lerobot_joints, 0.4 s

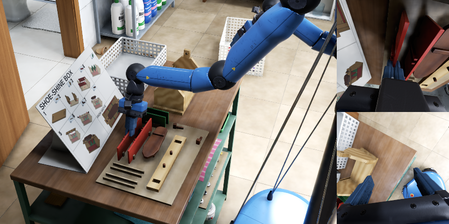R joints -5 -18 134 0 -91 -136, 398 -186 201, 42 4 -91, -56 -78 -29, 94. L joints 12 26 58 -20 -84 -88, 555 398 64, -7 33 -94, -98 -21 0, 5. Torso joints 831. Base. Camera -273 1386 1152, 44 -66 -61, -83 -56 1
{"right_j1.pos": -5.2, "right_j2.pos": -18.1, "right_j3.pos": 133.8, "right_j4.pos": 0.2, "right_j5.pos": -90.8, "right_j6.pos": -136.1, "right_grip.pos": 100, "left_j1.pos": 12.4, "left_j2.pos": 25.7, "left_j3.pos": 58.2, "left_j4.pos": -20.1, "left_j5.pos": -84.2, "left_j6.pos": -87.9, "left_grip.pos": 5, "t1.pos": 831.4, "forward.pos": 0.0, "left.pos": 0.0, "turn_left.pos": 0.0}

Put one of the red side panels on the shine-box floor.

{"right_j1.pos": -5.2, "right_j2.pos": -18.0, "right_j3.pos": 133.8, "right_j4.pos": 0.3, "right_j5.pos": -90.8, "right_j6.pos": -136.2, "right_grip.pos": 100, "left_j1.pos": 11.7, "left_j2.pos": 24.7, "left_j3.pos": 68.9, "left_j4.pos": -19.0, "left_j5.pos": -93.0, "left_j6.pos": -85.1, "left_grip.pos": 0, "t1.pos": 831.4, "forward.pos": 0.1, "left.pos": 0.0, "turn_left.pos": 0.0}
